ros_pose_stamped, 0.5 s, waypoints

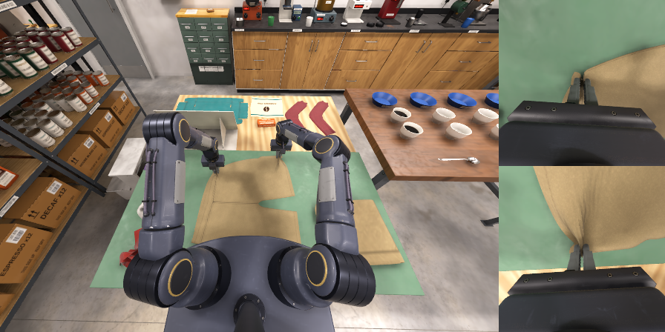R 659 -173 815, 0 0 -100, 0 100 0, 5. L 552 184 816, 0 1 -100, 0 -100 -1, 8. Base. Head 0 55. Camera 45 0 1592, 57 0 -82, 0 -100 0
right_pose: {position: {x: 0.6593, y: -0.1732, z: 0.8150}, orientation: {x: 0.002, y: -1.000, z: 0.001, w: 0.000}}
right_gripper: {position: 0.0048}
left_pose: {position: {x: 0.5523, y: 0.1842, z: 0.8156}, orientation: {x: -1.000, y: -0.002, z: -0.002, w: 0.004}}
left_gripper: {position: 0.0078}
base: {forward: 0.0000, left: 0.0000, turn_left: 0.000}
head: {pan: 0.000, tilt: 0.960}

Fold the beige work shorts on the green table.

right_pose: {position: {x: 0.6589, y: -0.1705, z: 0.8121}, orientation: {x: 0.002, y: -1.000, z: 0.000, w: 0.000}}
right_gripper: {position: 0.0000}
left_pose: {position: {x: 0.5513, y: 0.1812, z: 0.8129}, orientation: {x: -1.000, y: -0.002, z: -0.001, w: 0.002}}
left_gripper: {position: 0.0083}
base: {forward: 0.0001, left: 0.0000, turn_left: 0.000}
